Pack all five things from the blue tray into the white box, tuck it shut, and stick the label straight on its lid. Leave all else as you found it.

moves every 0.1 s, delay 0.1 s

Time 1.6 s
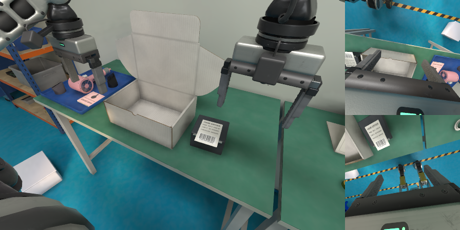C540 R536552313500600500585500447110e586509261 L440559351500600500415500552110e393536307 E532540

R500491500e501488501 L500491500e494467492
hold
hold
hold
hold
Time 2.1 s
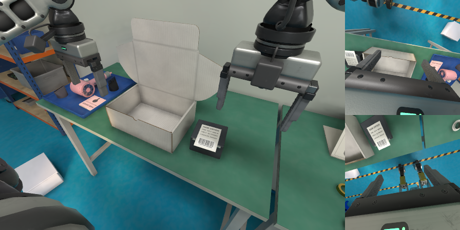C540 R536554313500600500585500447110e586510262 L440561351500600500415500552110e391532305 E532540

hold
R500500500
L501500500
L502500499
L502500499500500499500
L503501499
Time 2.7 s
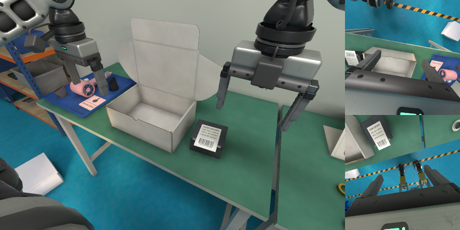C540 R536554313500600500585500447110e586510262 L440561351500600500415500553110e391532305 E532540

L505501498499500499500e501504501
L507501498499500498500e502505502
L507501497499500498500e500503502
Re500500499 L508501496499500498500e502503502
L510501496499500498500e501503503
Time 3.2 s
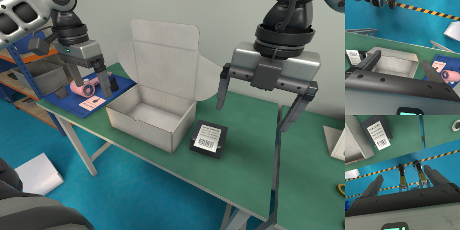C540 R536555313500600500585500447110e586510262 L443562350503600498415503552110e392534306 E532540

Re500499499 L511500497499501497500e503502504
L512500496499501497500e502502504
Re499500500 L513499496499501498500e504501505
L514500495499501498500e504500505
L515498495499501498500e504501507
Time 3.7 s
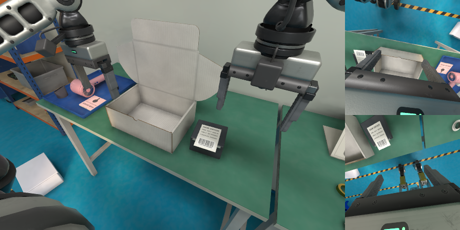C540 R536554313500600500585500447110e586509261 L450562348507600497416508554110e394534308 E532540

L514498494499501498500e504500507
Re500500499 L514497494499501499500e505497506
L514496494499502499500e505497507
Re500499499 L514495494e505495506
L513496493500502500500e506494505
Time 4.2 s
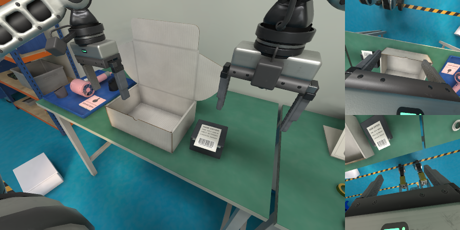C540 R536554313500600500585500447110e586509261 L458560344510599495418511555110e397533312 E532540

Re500504501 L512495494e505493506
L511495494500501501500e505492504
L510493494e505492504
L508494494501500501500e505490503
L507494494501500502500e503490502
